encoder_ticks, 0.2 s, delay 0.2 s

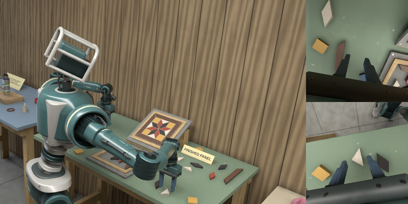R joints 63 72 -76 114 -102 82 18, 388 -335 40, 0 0 -100, -40 92 0, 51. L joints 80 76 -85 118 -94 87 -118, 378 341 97, 0 0 -100, 35 -94 0, 36. Torso joints 423. Base. Camera -456 -1486 923, 51 80 -32, 86 -51 8
2768,2870,1178,3348,883,2986,2255,51,2958,2916,1077,3392,974,3034,707,36,423,0,0,2048

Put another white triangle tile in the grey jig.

2747,2857,1167,3329,864,2963,2249,26,2958,2916,1077,3392,974,3034,707,36,423,0,0,2048
